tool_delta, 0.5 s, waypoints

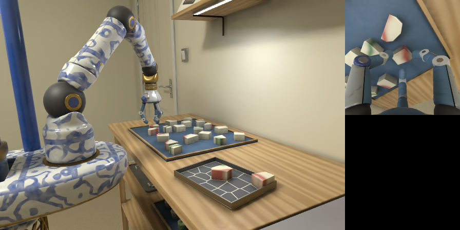R -106 250 1147, 0 100 -1, -68 1 73, 46, tips 0 -31 146, 27 15 146, -27 16 146. Base. Camera 310, -1 19 98, 100 4 0

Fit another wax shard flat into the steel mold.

R499501522499499500500t500500500i500500500m501499500 B500500500
